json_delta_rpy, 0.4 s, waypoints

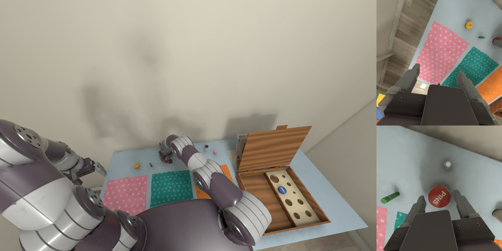R 539 91 44, 15 8 -98, 47 -88 0, 72. L 308 406 333, 1 0 -100, 34 -94 0, 94. Base. Camera 23 -9 929, 68 -9 -72, -14 -99 0

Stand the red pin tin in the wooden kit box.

{"right": {"position": {"x": 0.4, "y": 0.8, "z": -14.3}, "rotation": {"roll": -0.1, "pitch": -0.6, "yaw": 0.0}, "grip": 0.74}, "left": {"position": {"x": -0.2, "y": 0.4, "z": -0.2}}, "base": {"forward": 0.0, "left": 0.1, "turn_left": 0.0}}
